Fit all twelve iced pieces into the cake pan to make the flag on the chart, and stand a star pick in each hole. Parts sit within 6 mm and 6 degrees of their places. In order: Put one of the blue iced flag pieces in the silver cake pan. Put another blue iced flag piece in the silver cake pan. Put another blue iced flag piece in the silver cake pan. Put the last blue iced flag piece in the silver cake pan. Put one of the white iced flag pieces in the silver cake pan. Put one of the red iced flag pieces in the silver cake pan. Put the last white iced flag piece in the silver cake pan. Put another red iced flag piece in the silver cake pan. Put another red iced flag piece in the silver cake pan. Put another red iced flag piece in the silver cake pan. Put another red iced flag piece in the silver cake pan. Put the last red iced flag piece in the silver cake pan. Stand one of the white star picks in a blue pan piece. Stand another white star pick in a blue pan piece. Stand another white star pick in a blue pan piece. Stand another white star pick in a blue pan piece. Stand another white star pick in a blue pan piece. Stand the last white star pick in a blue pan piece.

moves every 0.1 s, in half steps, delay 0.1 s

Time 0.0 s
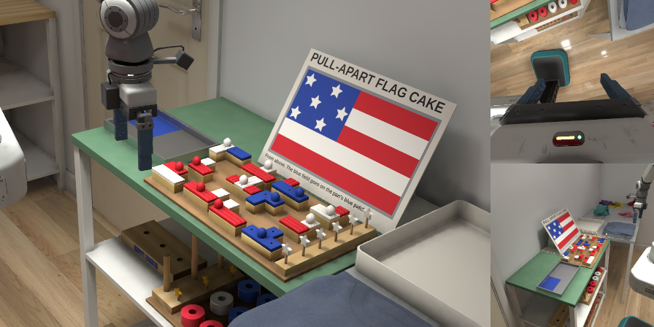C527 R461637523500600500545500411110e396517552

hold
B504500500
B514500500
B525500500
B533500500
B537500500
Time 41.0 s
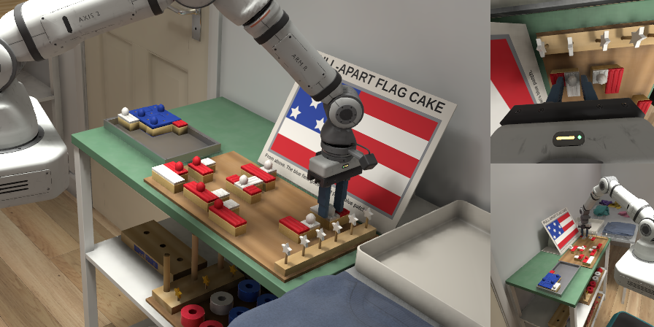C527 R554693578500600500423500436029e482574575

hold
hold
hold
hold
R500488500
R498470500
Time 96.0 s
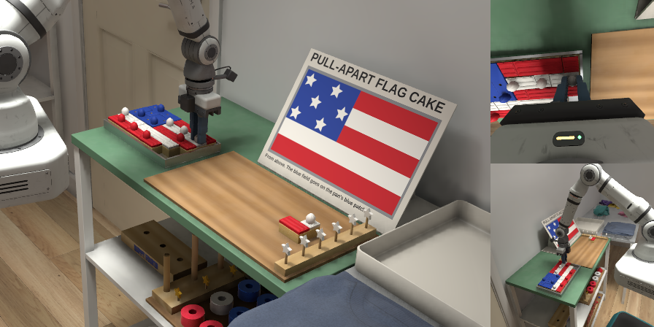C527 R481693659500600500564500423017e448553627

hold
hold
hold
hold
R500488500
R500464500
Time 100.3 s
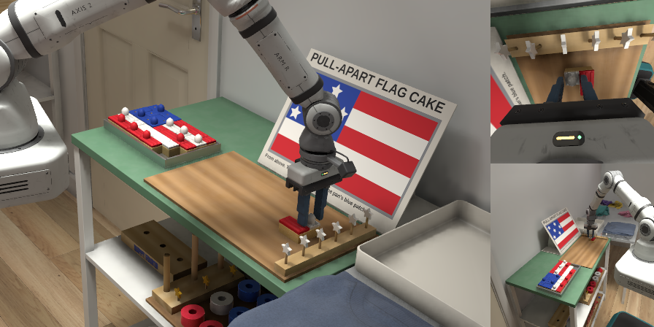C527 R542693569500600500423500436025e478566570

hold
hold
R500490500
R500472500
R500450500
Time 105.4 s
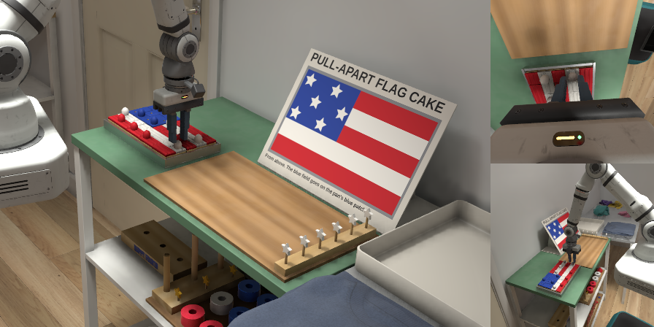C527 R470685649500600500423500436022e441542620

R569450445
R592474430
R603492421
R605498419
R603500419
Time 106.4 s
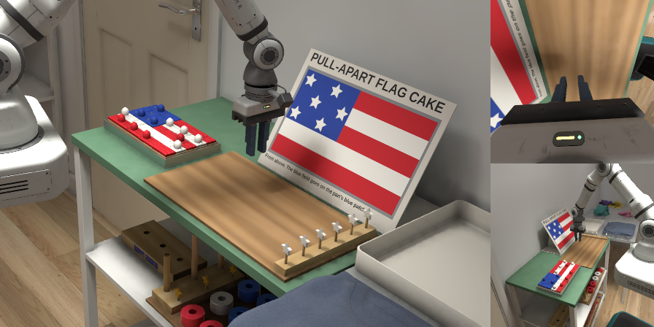C527 R520678611499600500423500436022e463548593

R605500419
R603500419
R603500419
R603500419
R605500419
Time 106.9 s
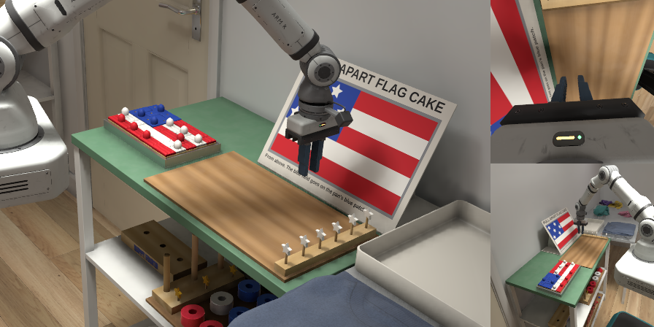C527 R550678588499600500423500436022e475562581

R603502421
R592506428
R578512439
R555520458
R533524476
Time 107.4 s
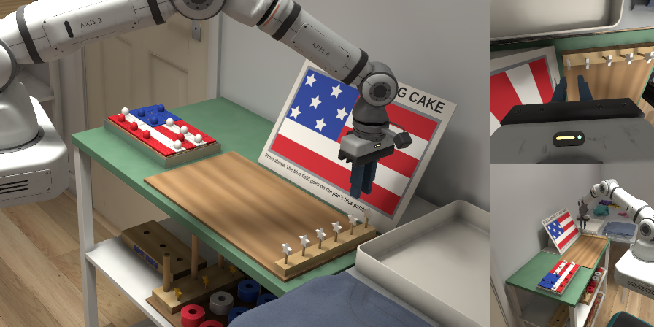C527 R570681572499600500423499436022e485583572

R513516489
hold
hold
hold
hold
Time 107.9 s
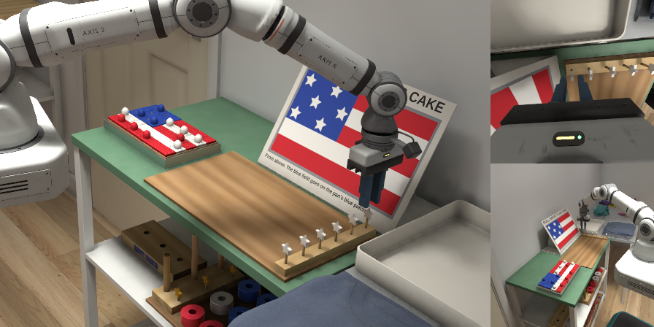C527 R571682571500600500423500436022e486586571

hold
R500518500
R500534500
R500540500
R500530500
hold
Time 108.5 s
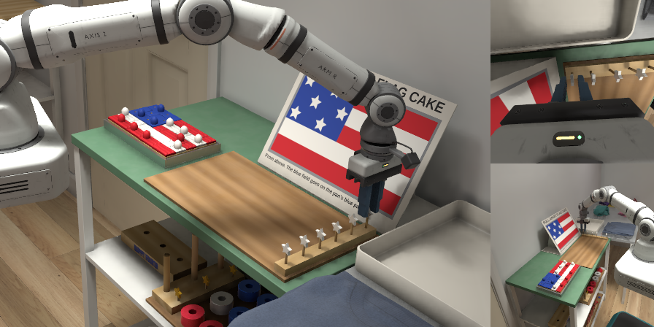C527 R571689571500600500423500436022e487590571

R500504500
hold
hold
R498500500500500500478
hold
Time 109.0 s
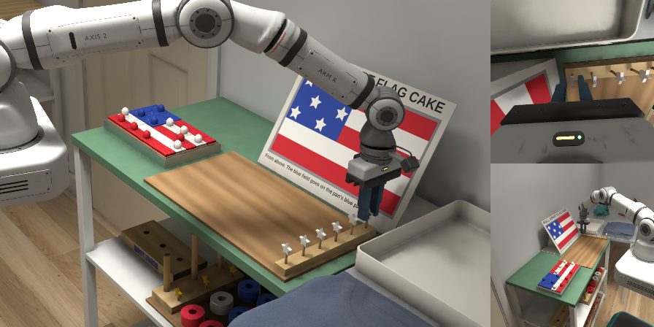C527 R571690572500600500423500436019e488591571

hold
hold
hold
hold
R500494500
R500470500
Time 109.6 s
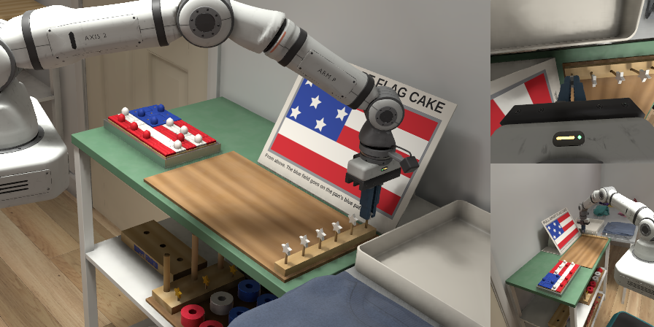C527 R571690572500600500423500436006e487590571

R500442502
R493418508
R481412519
R459422547
R437442572
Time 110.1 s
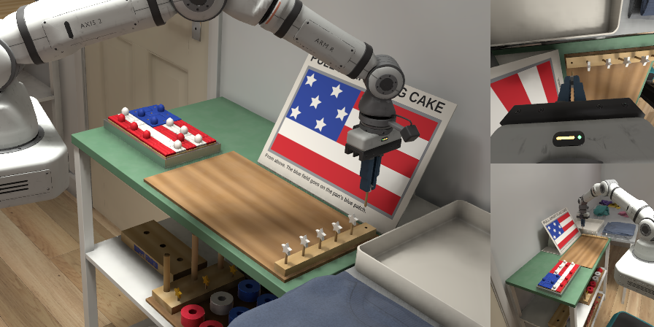C527 R567671576500600500423500436006e482574573

R422468591
R416486596500500500500
R414498598
R414500598
R414500598
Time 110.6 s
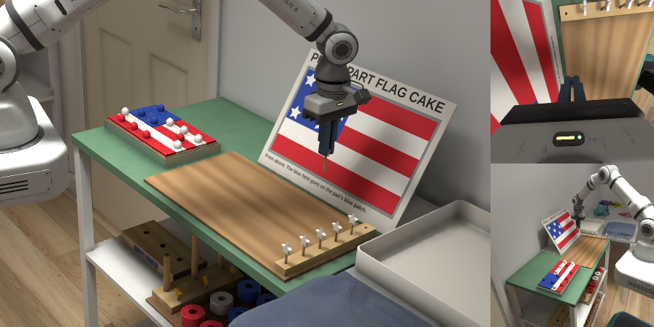C527 R546667601501600500423500436006e470555586

R414498596
R414498598
R414500598500500500500
R416500598
R416500596
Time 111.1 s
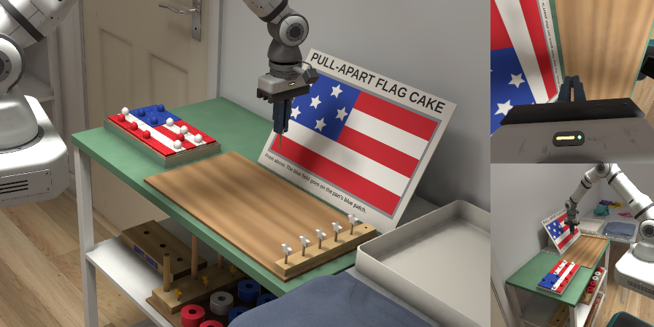C527 R523667626501600499423500436006e459546599

R416498596
R414498598
R414500598
R416500598500500500500
R416500598
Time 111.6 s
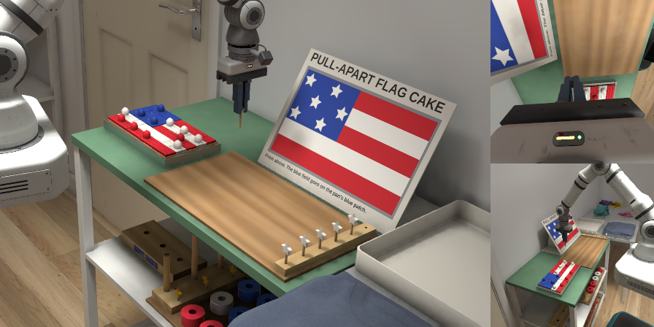C527 R501667651501600499423500436006e447542613

R416498598
R414500598
R414500596
R414500596500498500500
R416500598
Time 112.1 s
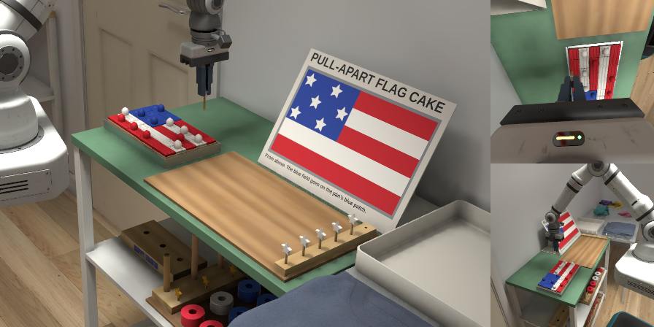C527 R476667678502600499423500436006e436543626

R416500598500500500500
R416500598
R416502598
R418506595
R427524583
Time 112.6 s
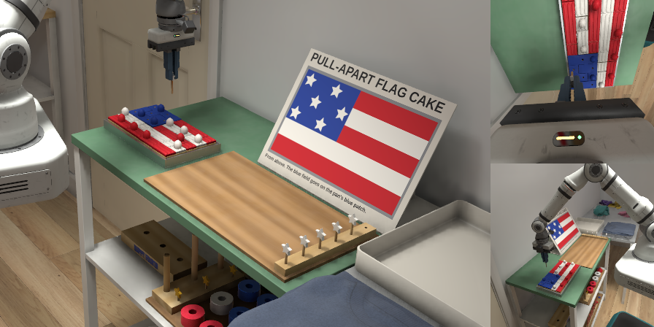C527 R456668701502600498423500436006e424548639

R442538564
R466544538500500500500
R485540517
R496524504
hold
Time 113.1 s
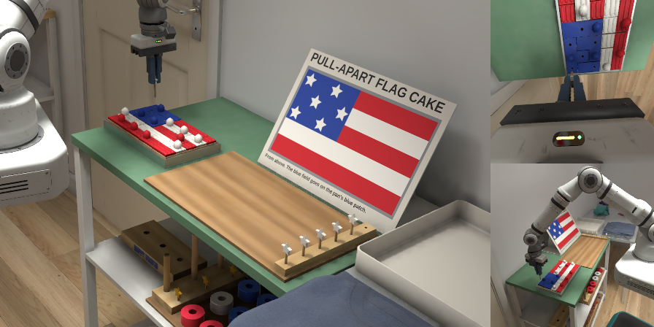C527 R448677710502600498423500436006e421556647

hold
hold
R500500500
R500508500
R500522500
R500530502
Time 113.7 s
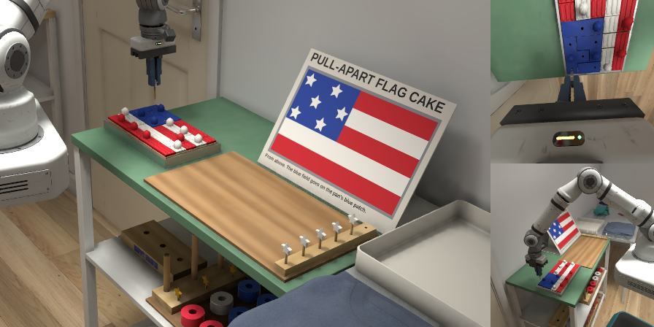C527 R448680710502600498423500436006e422557648

R500526502
R498516500
R498512498
R500512500
R500516500
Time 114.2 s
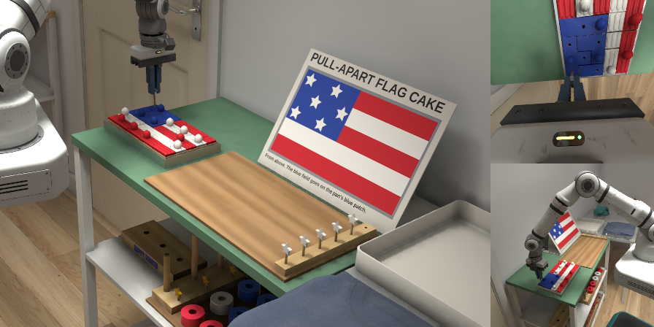C527 R448684711502600498423500436006e422560650

R500516500
R498516500
R500512500
R500506500
hold
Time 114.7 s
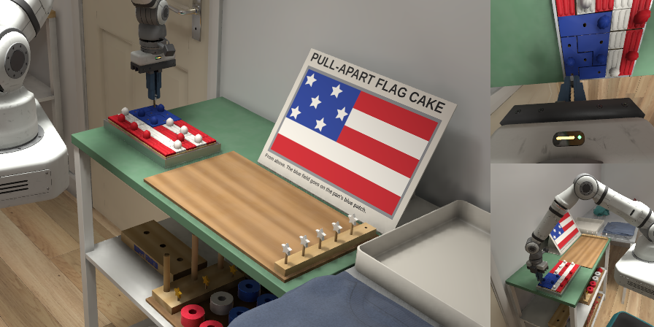C527 R448687711502600498423500436006e423562651

hold
R500502500500500500516
hold
hold
hold
hold
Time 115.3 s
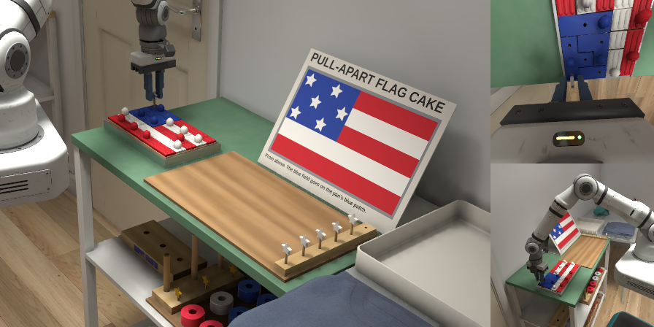C527 R448688711502600498423500436022e423562651

hold
R500484500
R500456500
R513444483
R535458454
R557482424
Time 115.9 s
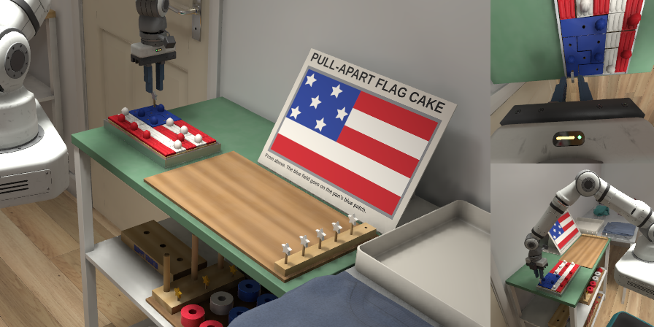C527 R449680708502600499423500436022e423555646

R572494407
R578496399
R580498397500500500500
R579500395
R580500397
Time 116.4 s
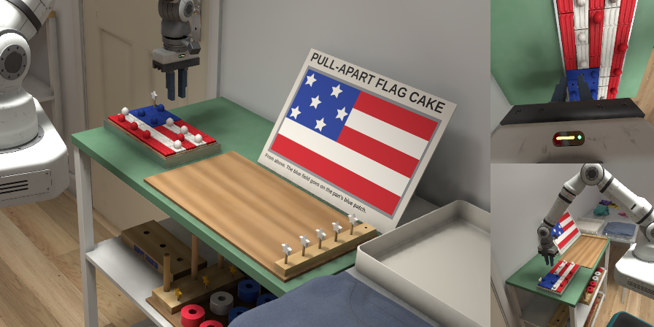C527 R469678684501600499423500436022e435548633

R580500397500500500500
R580500397
R580500397
R580500397
R580498397
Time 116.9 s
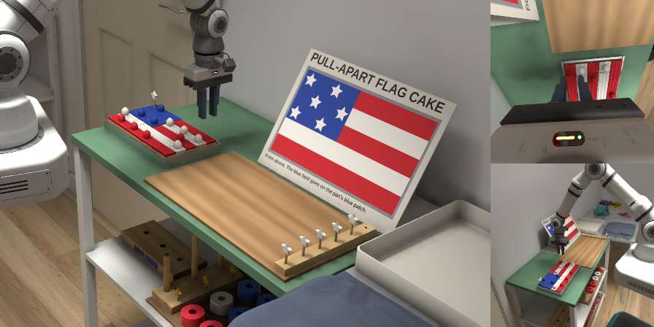C527 R490678657501600499423500436022e447546618

R580498397
R580500397500500500500
R580500397
R580500397
R580500397
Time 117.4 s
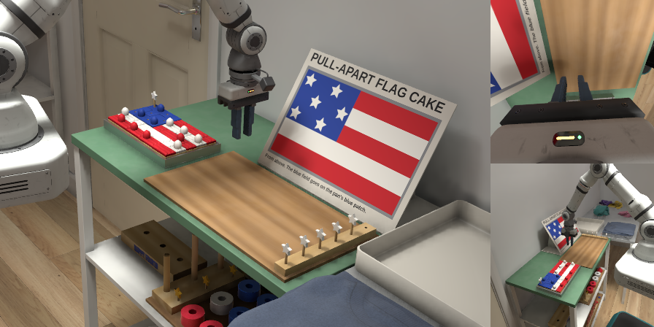C527 R511678631501600500423500436022e459548603

R580500397
R580500397
R580500397500500500500
R580498397
R580498397
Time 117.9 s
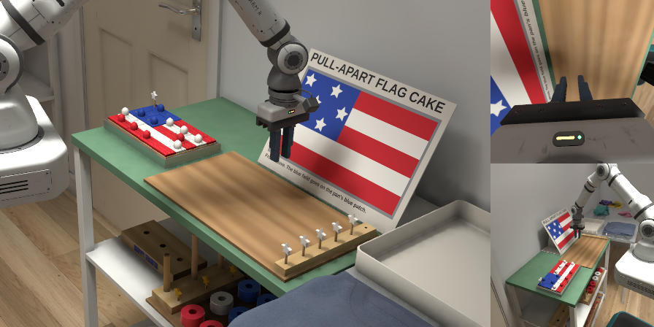C527 R532678604500600500423500436022e469554587

R578500397
R578500399
R580500397500500500500
R576504403
R566510412
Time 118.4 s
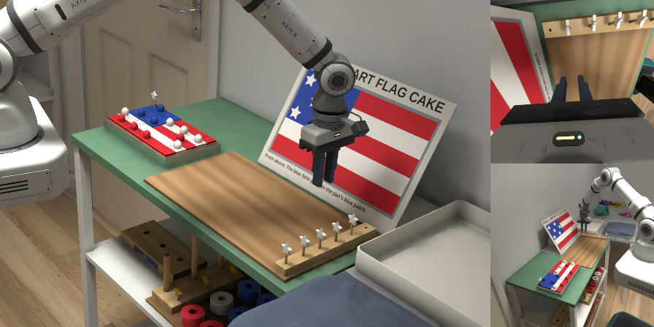C527 R555678575500600500423500436022e478566573

R552516433
R533520458
R517520479
hold
R502502498
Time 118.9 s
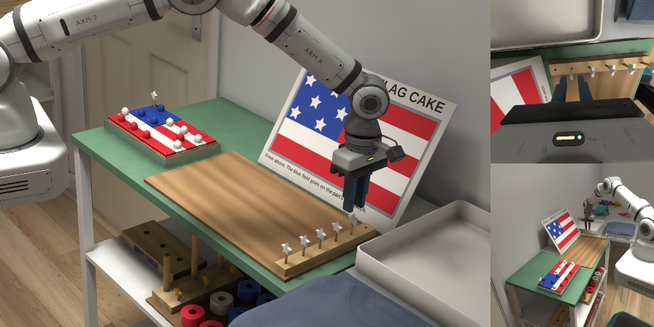C527 R563682564500600500423500436022e483576567

hold
hold
R500518502
R498534502
R498538500
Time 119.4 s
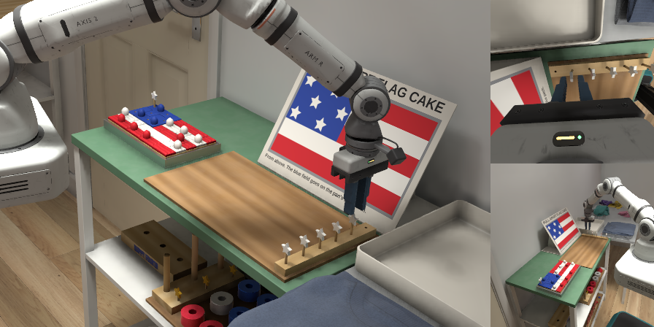C527 R563685565500600500423500436022e484578567

R500528500
R500516500
hold
hold
hold
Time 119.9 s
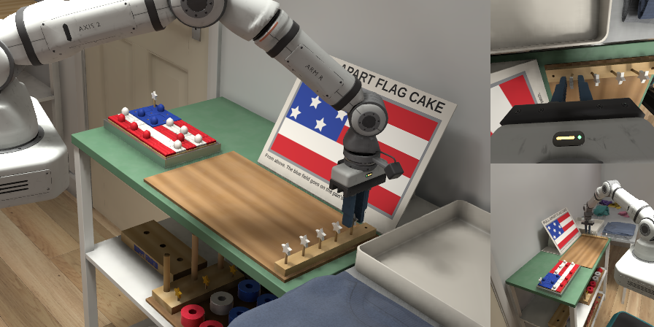C527 R563690565500600500423500436022e485581567

R500498500500500500478
hold
hold
hold
hold
hold
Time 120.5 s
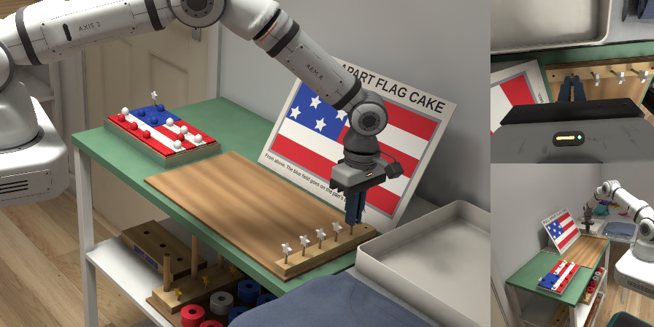C527 R563690565500600500423500436006e485581567

R498484498
R500456498
R496428504
R487414513
R470416532
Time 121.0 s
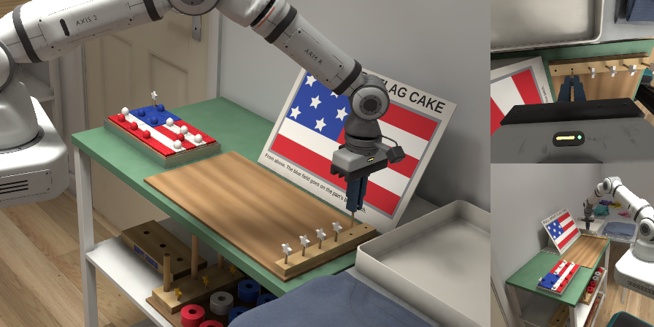C527 R562677566501600500423501436006e481572568

R446432560500500502500
R425454581
R416478592502500502500
R414494594
R414500594
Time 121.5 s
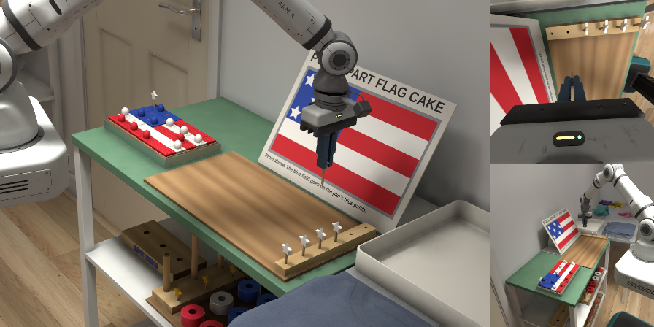C527 R544667585500600501423501436006e469553578

R412500596502500502500
R412500596
R412500596
R412500596502500504500
R412498596
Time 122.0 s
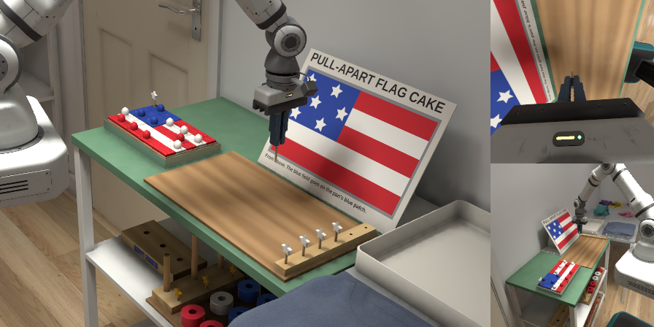C527 R521667610499600502423500436006e458543591

R414498594
R414500594
R414500596
R414500596502500502500
R412500596
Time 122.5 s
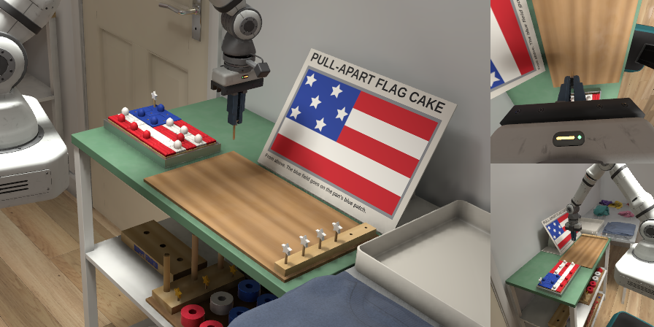C527 R498667635498600502423500436006e447537603

R412500594502500502500
R414498596
R414498596502500502500
R414500596
R414500594502500502500
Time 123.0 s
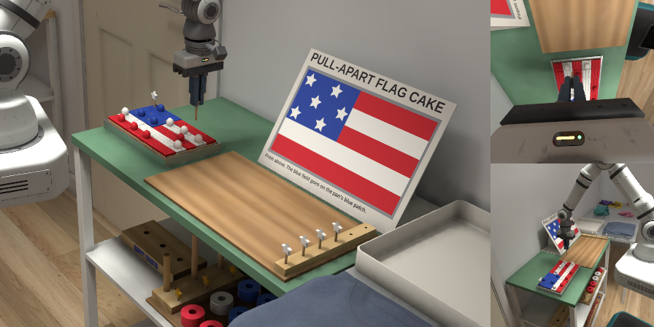C527 R475667659497600503423500436006e435536616

R414500596
R414500596504500502500
R412500596
R414500594
R414504596
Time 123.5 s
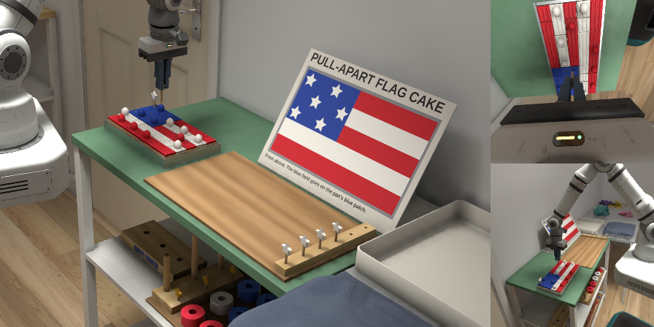C527 R452667684497600505423501436006e423538628

R421516587502500502500
R435532574
R455544551502500502500
R476544528502500502500
R491532511
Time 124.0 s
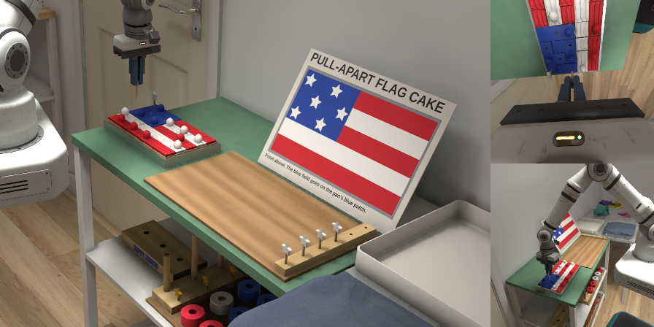C527 R437675700496600505423500436006e417546640

R498514502
hold
hold
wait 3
R502500498
hold
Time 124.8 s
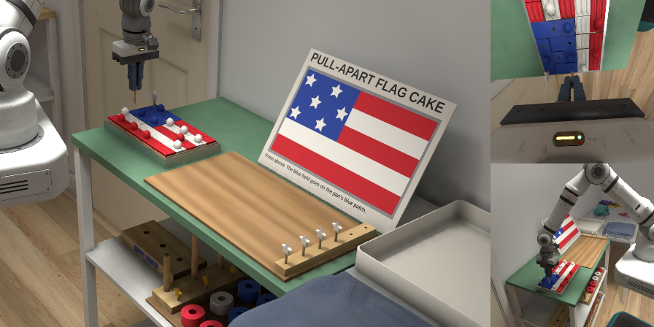C527 R437677700496600506423500436006e418547641

hold
hold
R500514502
R500528502
R500530502
R500522502
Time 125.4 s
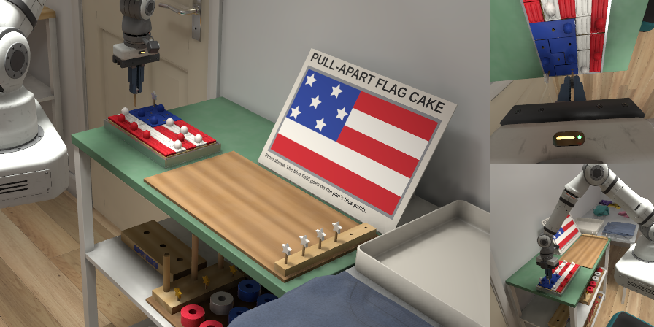C527 R437681700496600506423500436006e419550643

R500514500
R500512500
R500514500
R500516498
R500516498
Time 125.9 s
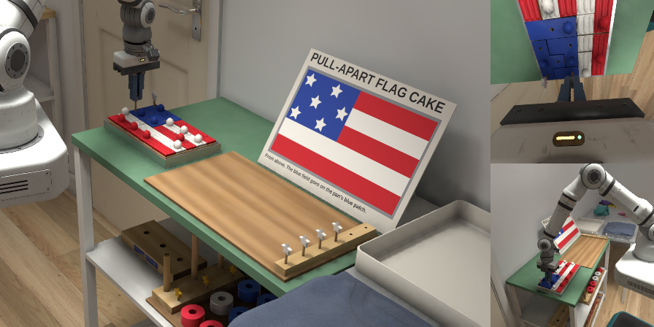C527 R437685700496600506423500436006e420552645

R500514500
R500508500
hold
hold
R500504500500500500516
hold
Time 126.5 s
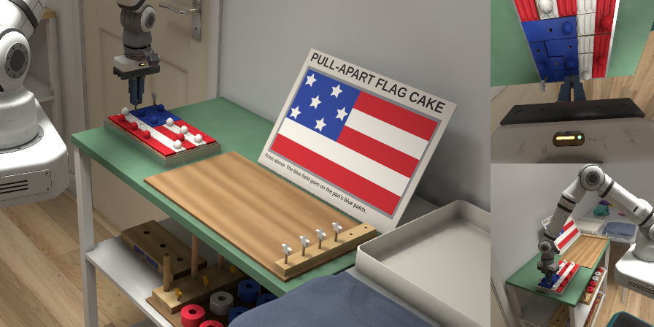C527 R437687700496600506423500436006e420553646

hold
hold
hold
hold
R500484500
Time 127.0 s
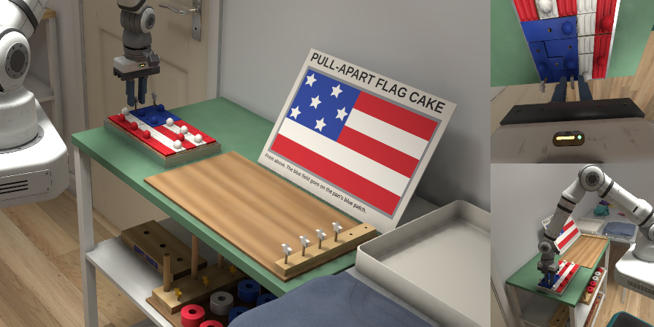C527 R437688700496600506423500436022e420553646

R500456500
R513444483
R535458454
R559478426
R574492409498500500500
